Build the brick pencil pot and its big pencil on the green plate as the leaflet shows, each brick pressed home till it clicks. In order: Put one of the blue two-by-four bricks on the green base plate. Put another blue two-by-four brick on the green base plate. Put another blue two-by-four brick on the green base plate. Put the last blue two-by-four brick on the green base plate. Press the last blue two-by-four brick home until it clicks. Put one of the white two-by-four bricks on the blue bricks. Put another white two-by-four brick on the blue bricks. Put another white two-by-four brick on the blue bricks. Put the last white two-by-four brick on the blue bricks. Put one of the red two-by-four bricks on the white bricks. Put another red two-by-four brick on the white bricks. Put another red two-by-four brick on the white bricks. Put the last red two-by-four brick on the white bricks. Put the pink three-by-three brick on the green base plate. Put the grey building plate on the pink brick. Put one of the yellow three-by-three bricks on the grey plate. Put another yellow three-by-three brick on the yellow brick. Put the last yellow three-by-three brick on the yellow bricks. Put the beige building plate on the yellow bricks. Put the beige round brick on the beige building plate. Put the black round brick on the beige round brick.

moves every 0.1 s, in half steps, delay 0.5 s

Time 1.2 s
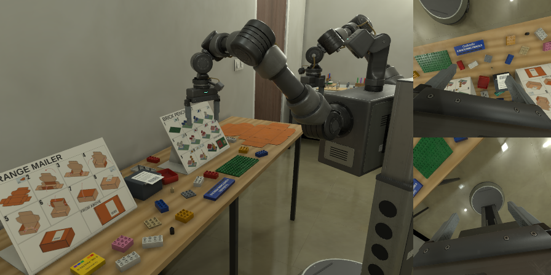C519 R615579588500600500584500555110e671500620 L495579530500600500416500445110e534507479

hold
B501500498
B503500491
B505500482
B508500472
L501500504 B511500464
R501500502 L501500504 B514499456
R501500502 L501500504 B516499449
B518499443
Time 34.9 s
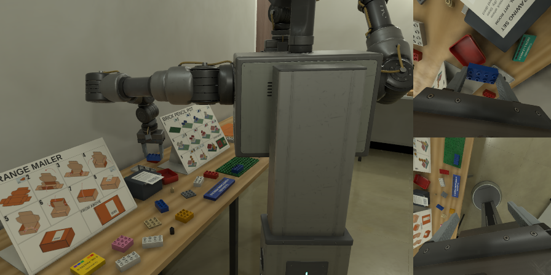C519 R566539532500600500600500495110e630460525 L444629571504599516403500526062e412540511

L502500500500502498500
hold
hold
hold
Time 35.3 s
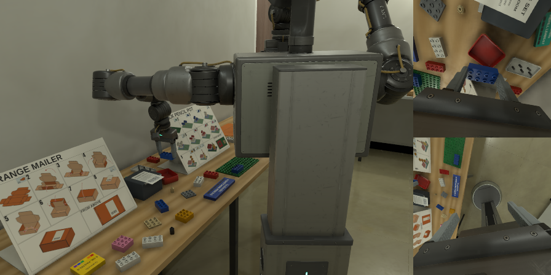C519 R566539532500600500600500495110e630460525 L457629572508599514413500549062e416540518

L530498505500514500500
L559498511500532500500
L575498515500540502500
L574498519500540500500
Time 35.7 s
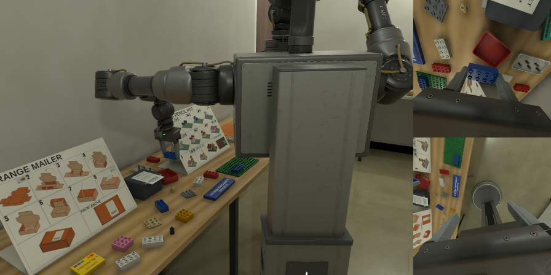C519 R566539532500600500600500495110e630460525 L458629572509599514413500550062e415540518

L573500521500540500500e538496555
L571500522500542500500
L570502524500542500500
L570502526500540500500
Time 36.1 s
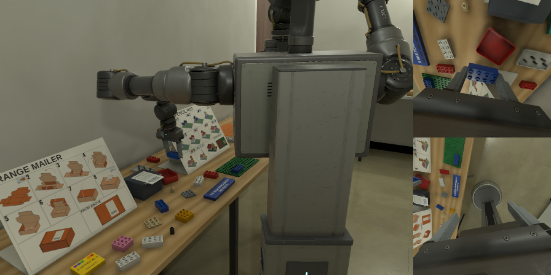C519 R566539532500600500600500495110e630460525 L465629573510599513421500562062e419541524

L569504528500540500500
L567506529500540500500
L566508531500542500500
L564508531500540500500
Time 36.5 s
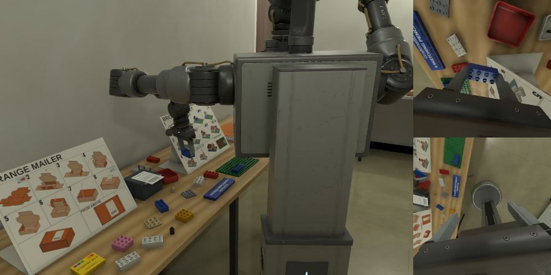C519 R566539532500600500600500495110e630460525 L481629578514599509445500584062e428541535

L564508533500540498500
L563510535502540499500
L563514535502540500500
L563516535500540500500e579498547
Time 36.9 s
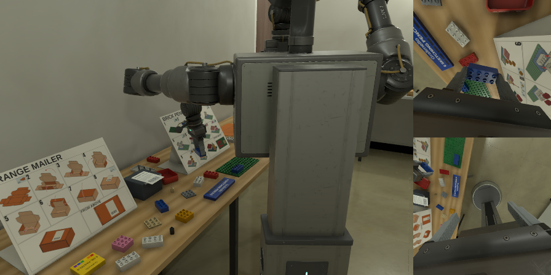C519 R566539532500600500600500495110e630460525 L495630584515599504471500596062e439542546

L562520534500540500500
L559522536502540500500
L554532532502542500500
L546540530500540500500
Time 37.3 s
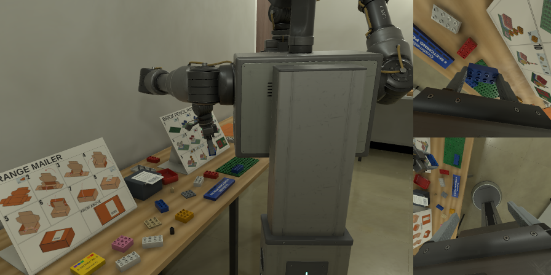C519 R566539532500600500600500495110e630460525 L508632591517599500499500600062e452543555

L534550521500540500500
L518556511500536500500
L505550503502530500500
L502536500502522500500
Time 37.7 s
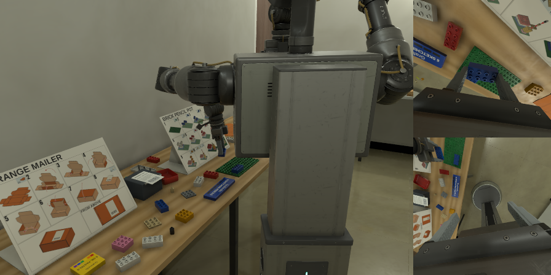C519 R566539532500600500600500495110e630460524 L520637598515599495528500596062e468544563

L498520500
L500508500
L500500500500500500500
hold
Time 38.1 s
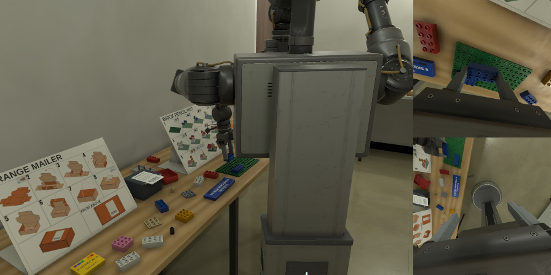C519 R566539532500600500600500495110e630460524 L525648601514599491551501586062e480550565

hold
hold
L499500498
L499502498
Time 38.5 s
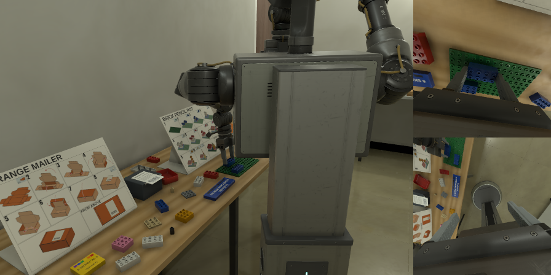C519 R566539532500600500600500495110e630460525 L525650601513599491555500583062e482551565

L500506498
L500508498
L500508498
L500508500
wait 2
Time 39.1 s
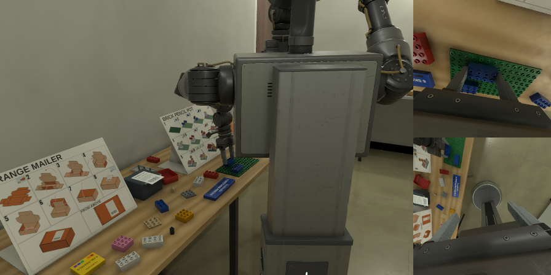C519 R566539532500600500600500495110e630460525 L524651600513599491555500583062e481551565

hold
L500514500
L500522500
L500528500
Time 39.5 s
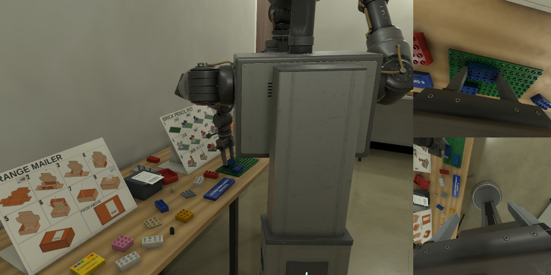C519 R566539532500600500600500495110e630460525 L525651600513599491555500583062e482552565

L500532500
hold
L498526500
L498514500
L500504500
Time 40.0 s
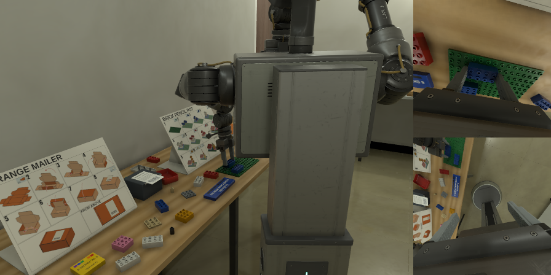C519 R566539531500600500600500495110e630460525 L525652600513599491555500583062e482553565

L500502500
hold
hold
hold
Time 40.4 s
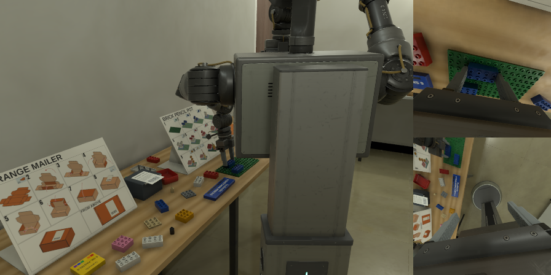C519 R566539531500600500600500495110e630460525 L525652600514599491555500583062e482553565

hold
hold
L498500500500500500510
L498500500500500500509
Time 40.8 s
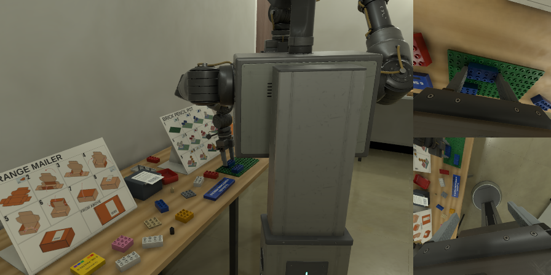C519 R566539532500600500600500495110e630460524 L525652600514599491555500583062e482553565

hold
hold
L500488500501500502500
L500464500502502507500
L490446489506504510500
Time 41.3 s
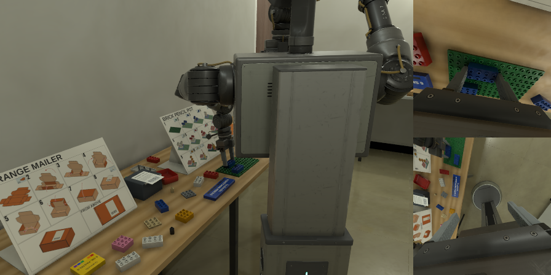C519 R566539532500600500600500495110e630460524 L524652600514599491555500583065e481553565

L477442469506508510500e458446496
L456456444506510510500
L441474423506512508500
L430492408506512508500
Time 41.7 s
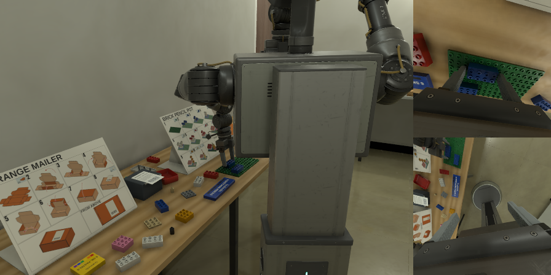C519 R566539532500600500600500495110e630460525 L524650600512599492556500583071e481551565

L429498404506512508500
L431500404504512507500
L434502403503512505500
L434502403500512502500e424494456
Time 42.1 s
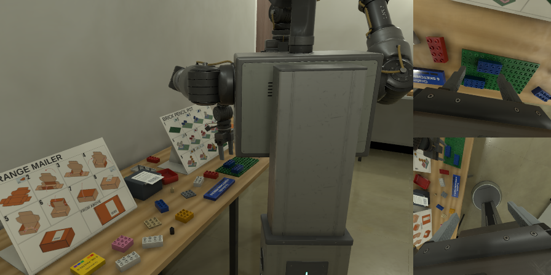C519 R566539532500600500600500495110e630460525 L519641593506600496560500580071e469542563

L432502402498512500500
L431502404498512500500
L432504402500512500500
L434504403500514500500
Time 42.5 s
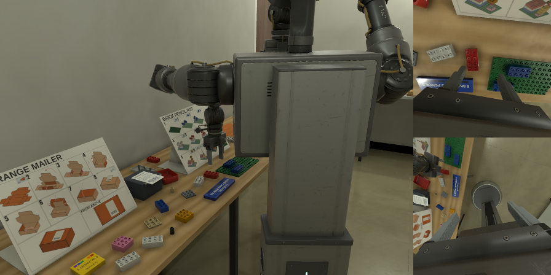C519 R566539532500600500600500495110e630460525 L503640571500600500567500574071e452541555

L434506403498512500500
L434506403498512501500
L432506402500512502500e430504410
L431506404500512500500e435500397
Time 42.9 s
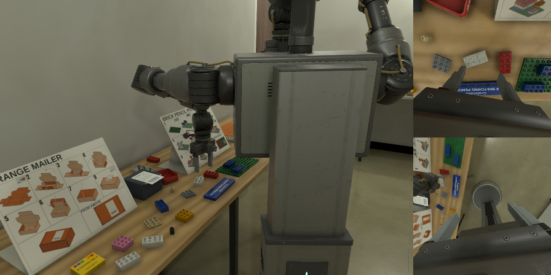C519 R566539532500600500600500495110e630460525 L489641552500600500573499568071e436542544

L433508405500512500500e433506380
L435510405500512500500e437508365
L436510410500512500500e449500359
L445510422500510500500
